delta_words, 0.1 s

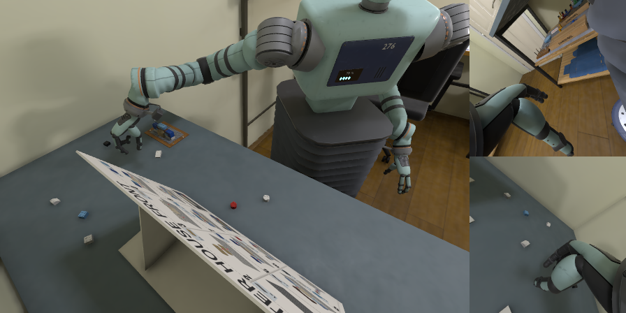R -319 431 507, 0 100 0, -90 0 -43, 13, tips 12 21 105, 13 57 105, 6 36 61. L 601 715 594, 0 100 1, -12 -1 99, 81, tips 13 10 103, 18 -89 104, 3 -90 105. Base. Camera 1286, -3 68 73, 100 4 0

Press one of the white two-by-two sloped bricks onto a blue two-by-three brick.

R left 15 down 5 near 36 cw 6 open 2t500499500i500501500m500501501 L right 0 B500500500
